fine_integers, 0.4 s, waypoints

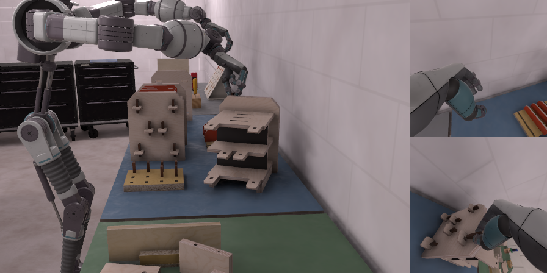R 775 -414 293, -15 -47 -87, 87 -47 11, 0, tips 23 46 153, 24 70 155, 9 56 78. L 811 356 417, 0 -47 -88, -100 2 -1, 42, tips 21 -27 153, 34 -89 154, 9 -89 154. Base. Camera 549 -2011 565, 7 96 -26, 100 -7 -1
77504,-41377,29296,23756,13718,-5373,0,2288,4624,15266,2441,6986,15452,885,5596,7833,81144,35594,41664,19230,-19721,4891,4190,2097,-2657,15330,3384,-8897,15441,948,-8877,15410,0,0,0

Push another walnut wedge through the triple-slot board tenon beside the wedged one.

77903,-41407,29096,24249,14762,-6615,0,2716,6380,14639,2731,5206,14768,884,5600,7828,81205,35634,41469,19226,-19716,4879,4141,2114,-2664,15332,3381,-8903,15439,965,-8856,15482,4,5,1
